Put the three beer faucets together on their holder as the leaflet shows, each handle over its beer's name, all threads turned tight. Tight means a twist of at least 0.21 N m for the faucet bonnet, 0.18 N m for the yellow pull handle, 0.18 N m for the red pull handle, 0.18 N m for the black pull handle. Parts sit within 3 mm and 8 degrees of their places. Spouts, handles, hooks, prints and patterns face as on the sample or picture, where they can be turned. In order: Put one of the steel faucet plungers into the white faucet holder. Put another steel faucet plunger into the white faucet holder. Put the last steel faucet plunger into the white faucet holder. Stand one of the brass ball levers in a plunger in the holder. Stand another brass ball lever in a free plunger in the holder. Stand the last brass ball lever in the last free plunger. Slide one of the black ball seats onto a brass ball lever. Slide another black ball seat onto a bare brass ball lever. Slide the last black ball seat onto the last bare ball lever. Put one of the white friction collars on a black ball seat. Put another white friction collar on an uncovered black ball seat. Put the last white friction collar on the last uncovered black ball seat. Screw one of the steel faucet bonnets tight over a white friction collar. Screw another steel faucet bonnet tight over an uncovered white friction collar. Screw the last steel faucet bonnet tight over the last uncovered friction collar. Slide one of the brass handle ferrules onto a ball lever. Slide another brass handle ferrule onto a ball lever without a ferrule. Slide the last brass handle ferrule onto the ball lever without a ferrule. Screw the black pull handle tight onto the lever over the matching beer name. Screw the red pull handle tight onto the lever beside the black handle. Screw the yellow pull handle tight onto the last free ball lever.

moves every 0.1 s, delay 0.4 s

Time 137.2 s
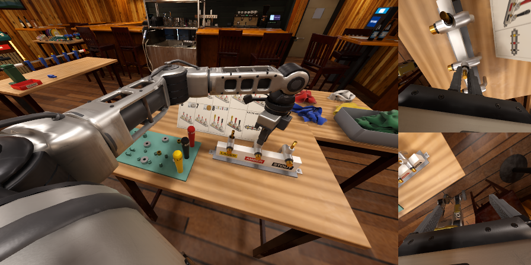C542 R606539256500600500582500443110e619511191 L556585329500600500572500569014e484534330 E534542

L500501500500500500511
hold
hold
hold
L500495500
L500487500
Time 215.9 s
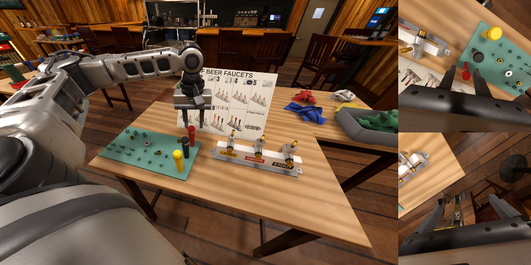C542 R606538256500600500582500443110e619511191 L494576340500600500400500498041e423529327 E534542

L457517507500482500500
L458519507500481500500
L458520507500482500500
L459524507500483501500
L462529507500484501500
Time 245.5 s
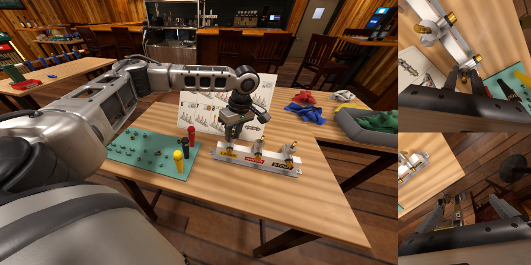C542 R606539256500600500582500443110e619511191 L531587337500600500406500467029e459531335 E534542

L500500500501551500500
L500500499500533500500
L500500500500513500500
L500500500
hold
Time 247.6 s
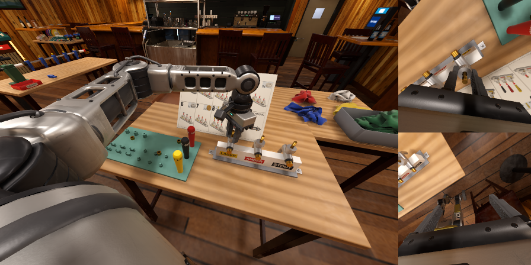C542 R606539256500600500582500443110e619511191 L532587337500600500457500590029e459532335 E534542

L499481500
L494469501500498500500
L486462503500496500500
L470473506500492500500
L455489509499488500497
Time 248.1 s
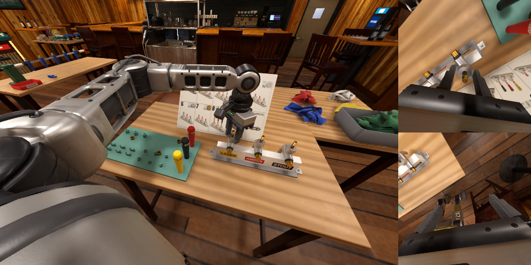C542 R606539256500600500582500443110e619511191 L531585337500600500458500591041e459529335 E534542

L448500512499487500500e450499493
L447506512500487501500e452503490
L448507510500486501500e452504486
L448508510500486501500
L448508511500486500500
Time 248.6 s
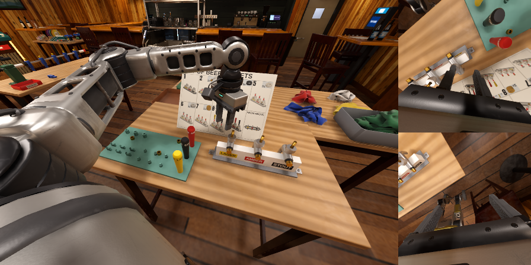C542 R606539256500600500582500443110e619511191 L519572339501600500448500585038e447525334 E534542

L448508511500487500496
L448509511500487501500
L449511511500486501500
L449512511500486500500
L449514511500486500500
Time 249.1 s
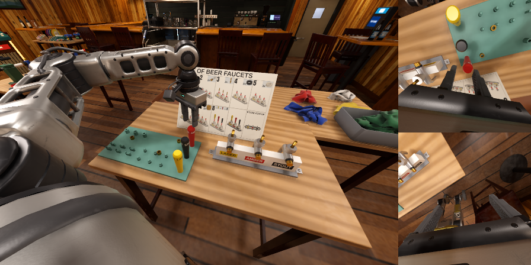C542 R606538256500600500582500443110e619511191 L490575345500600500428500569038e420527326 E534542

L450516511500487500500
L451518511500487501496
L452520510500486501500
L452522510500486500497
L453524510500486500500
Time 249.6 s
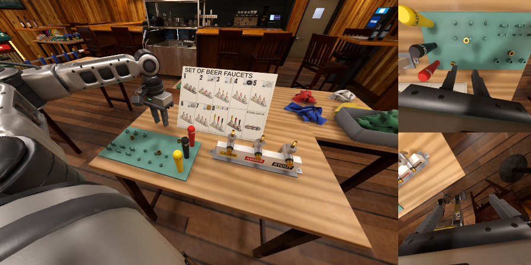C542 R606538256500600500582500443110e619511191 L462582351501600500412500548034e401530311 E534542

L455526510500487500500
L463531508500489500500
L472534506500492501500
L485528503501496501500
L496519501501499500500
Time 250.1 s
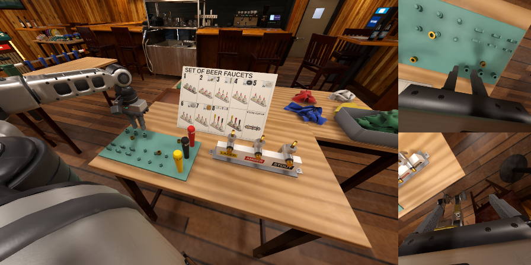C542 R606538256500600500582500443110e619511191 L435593357500600500403500523029e393531299 E534542

L500511500
L501506500
L501502500
hold
hold
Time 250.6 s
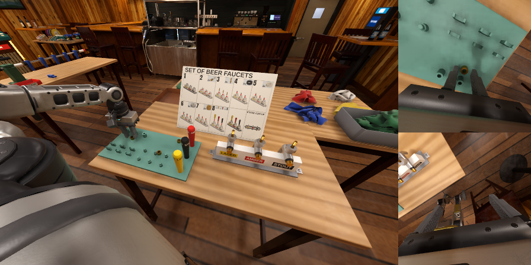C542 R606538256500600500582500443110e619511191 L422608360500600500401500511029e392531298 E534542

L500500501
L500500502500500500471
hold
hold
hold
L500499500
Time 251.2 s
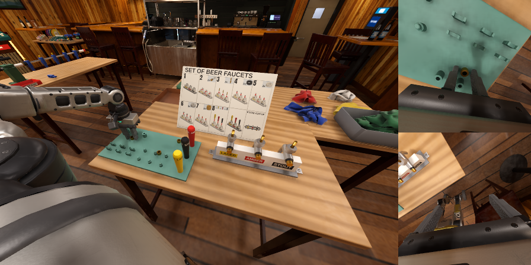C542 R606538256500600500582500443110e619511191 L422610360500600500401500511029e392531299 E534542

L500492500
L502483499
L513474496
L526470494
L536471492
L542474490
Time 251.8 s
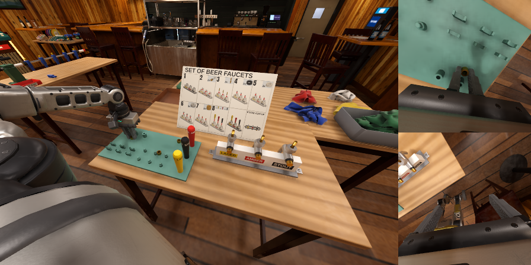C542 R606538256500600500582500443110e619511191 L422608360500600500401500511017e392531299 E534542

L543475489
L544475490
L545476490
L545477490
L546478489e521496524
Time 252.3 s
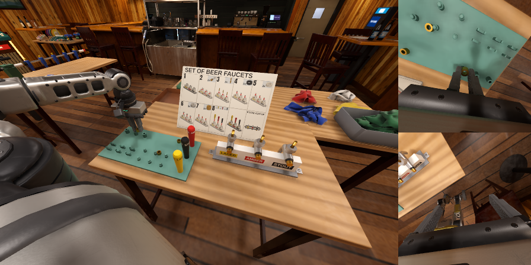C542 R606538256500600500582500443110e619511191 L437594357500600500401500511017e393530300 E534542

Re500498499 L546480489e524493525
L547483489e527493525
L548485489
L549487488
L549489488
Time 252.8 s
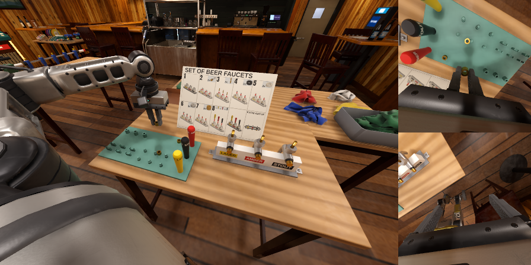C542 R606539256500600500582500443110e619511191 L462581351500600500401500511017e402531311 E534542

L549492489
L550494489
L550496488e543491516
L550497488
L550498488
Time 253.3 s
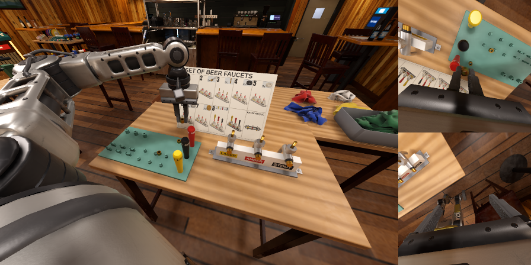C542 R606539256500600500582500443110e619511191 L488573344500600500401500511017e420527325 E534542

L550500488
L550499489
L551499488
L551499488e548496496
L550499488e548495492
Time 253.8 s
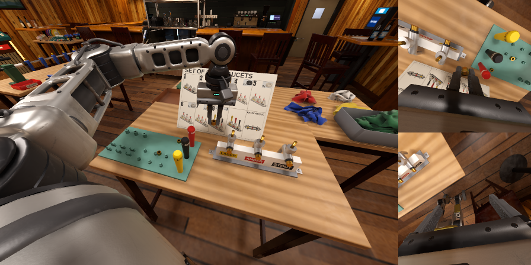C542 R606539256500600500582500443110e619511191 L516570338500600500401500511017e445524334 E534542

L550499488e549495488
L550500488
L550499489
L549499489
L547500489
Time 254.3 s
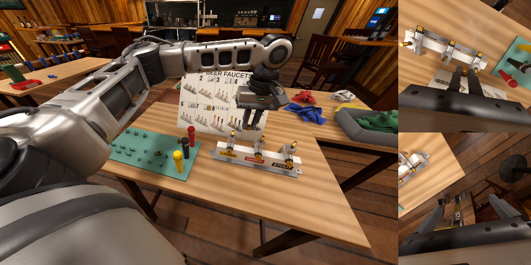C542 R606539256500600500582500443110e619511191 L544570331499600500401500511017e473522333 E534542

L541502490
L528503494
L515504498
L506504500
L502504500
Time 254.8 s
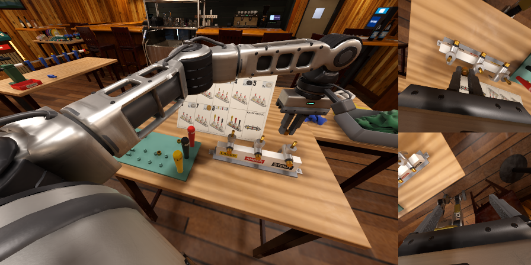C542 R606539256500600500582500443110e619511191 L571570324499600500401499511017e500522320 E534542

hold
L499501500
hold
hold
hold
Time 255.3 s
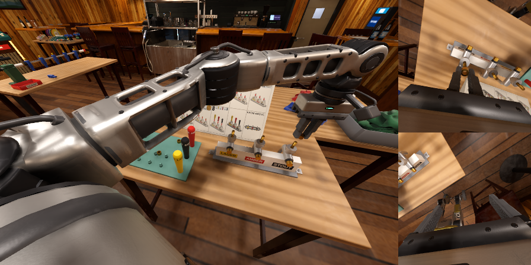C542 R606539256500600500582500443110e619511191 L580572323500600500401500511017e508523313 E534542

L500506501
L500512502
L499512502
L500509501
L500508500
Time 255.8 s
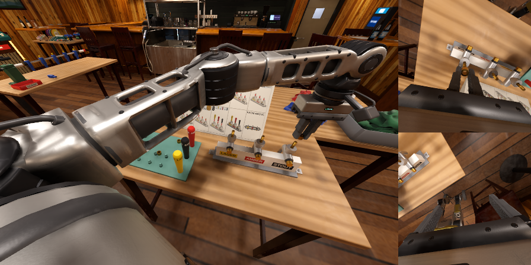C542 R606539256500600500582500443110e619511191 L580572323500600500401500511017e508523314 E534542

L500509499
L500512500e498504501
L500514500e501504500
L500512500e501503500
L500508500e500503500
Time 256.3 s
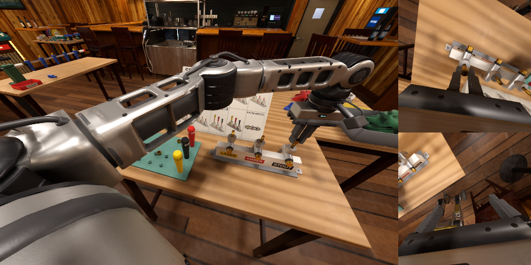C542 R606539256500600500582500443110e619511191 L579578323500600500401500511017e508526314 E534542

L500503500
hold
hold
hold
L500500500500500500511
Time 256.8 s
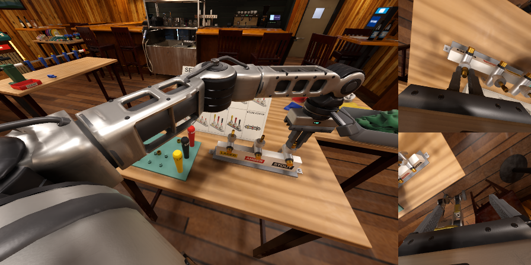C542 R606538256500600500582500443110e619510191 L579583323500600500401500511017e508528314 E534542

hold
hold
hold
L500495500
L500487500
L498475500500499500500
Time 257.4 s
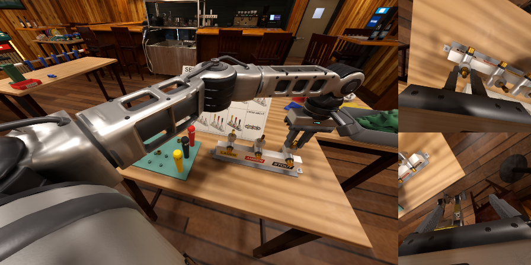C542 R606538256500600500582500443110e619510191 L579583323500600500401500511028e508528314 E534542

L493463500500497500500
L481464502500493500500
L466475505500487500500
L456487506499483500500
L452495506499482500500e452495528
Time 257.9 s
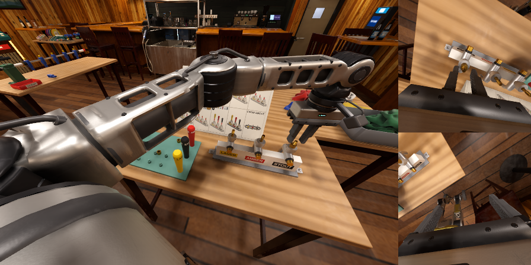C542 R606538256500600500582500443110e619510191 L579575323500600500400500510028e507525314 E534542

L452498505500482500500
L452500505500481501500
L451501505499481501500
L451500506499481501500
L452500506499481501500e452500507
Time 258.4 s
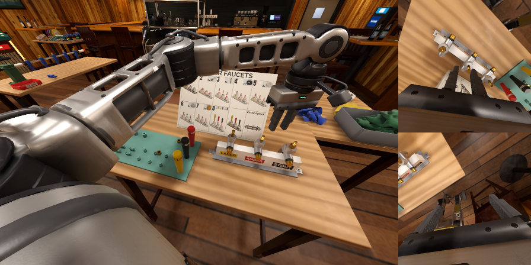C542 R606539256500600500582500443110e619511191 L558566326501600500402501483028e489520327 E534542

L452501505500481500500e453498503
L452502505500482500500
L453503505499482501500
L454505506499481501500
L455508506500481501500
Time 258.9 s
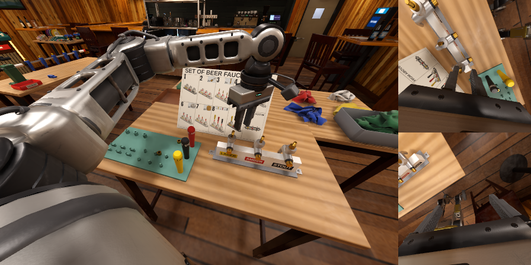C542 R606539256500600500582500443110e619511191 L532566329501600500414501449028e463520334 E534542

L456511505500482500500
L456513505500482500500
L457515505500482501500
L458518505499482501500
L459522504499482500500
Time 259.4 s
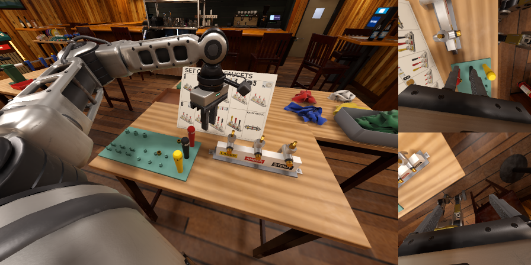C542 R606539256500600500582500443110e619511191 L506568332500600500437501422028e437523332 E534542

L460524505500482500500
L460526505500481501500
L461527504500481501500
L462529504500482500500
L464533504500483500500
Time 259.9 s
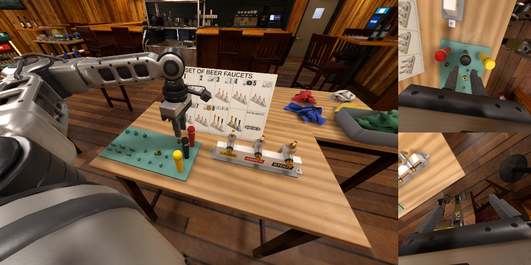C542 R606539256500600500582500443110e619511191 L483579334501600500468500405028e414528322 E534542

L471537504500487500500
L483540503501492500500
L492536501
L498525500500499500500
L500514500
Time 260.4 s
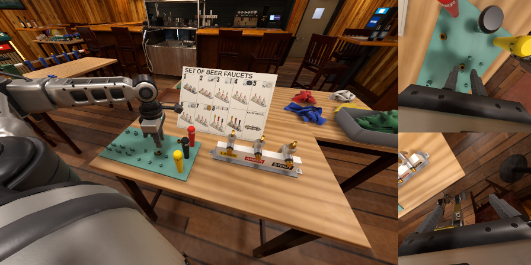C542 R606539256500600500582500443110e619511191 L462595337500600500502500400028e398532307 E534542

L500507500
hold
L500501500
hold
hold
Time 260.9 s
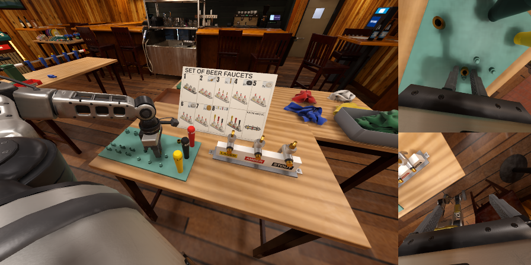C542 R606539256500600500582500443110e619511191 L459610337500600500507500400028e397533306 E534542

hold
L501500500500500500472
hold
L500500500
hold
L500495500
L500487500
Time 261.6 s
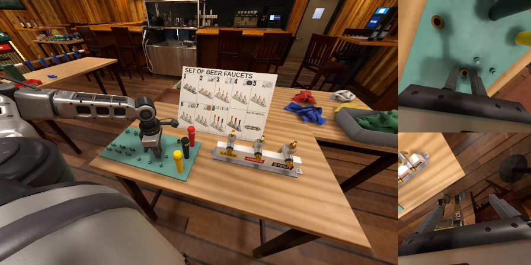C542 R606539256500600500582500443110e619511191 L459610337500600500507500400019e397533306 E534542

L501476500
L502463500
L509458499
L522459498
L534465497
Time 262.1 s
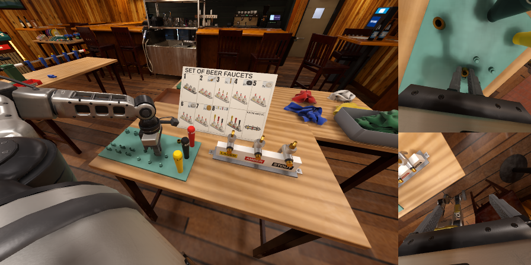C542 R606539256500600500582500443110e619511191 L459608337500600500507500400016e397532306 E534542

Re500500499 L542471497e529494532
L546476497
L547479497
L548483496
L549486496
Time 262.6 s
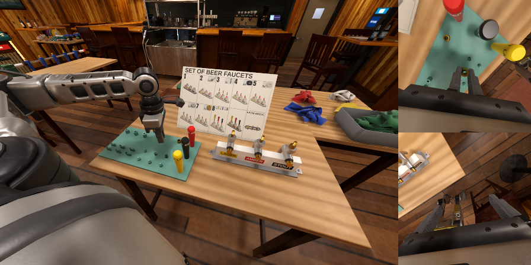C542 R606539256500600500582500443110e619511191 L468587336500600500507500400016e400531310 E534542

L551488496
L551490496e549490519
L551492497e550491515
L551494497e550493511
L551496496e550494507
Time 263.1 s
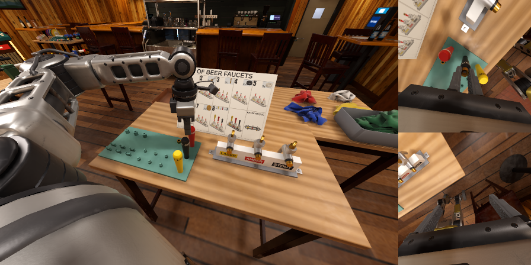C542 R606539256500600500582500443110e619511191 L494576334500600500507500400016e422527327 E534542

L551496496
L551496496
L551497496
L549497496
L546498497
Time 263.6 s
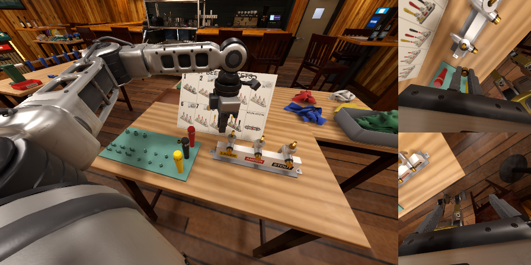C542 R606539256500600500582500443110e619511191 L525572332500600500507500400016e456522335 E534542

L536500498
L521503499
L509505500
L503504500
L501503500
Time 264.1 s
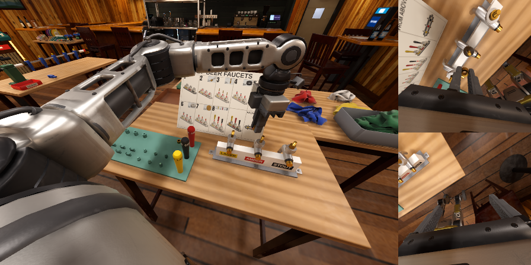C542 R606539256500600500582500443110e619511191 L552570330500600500507500400016e481522330 E534542

Le499498500
hold
hold
hold
hold
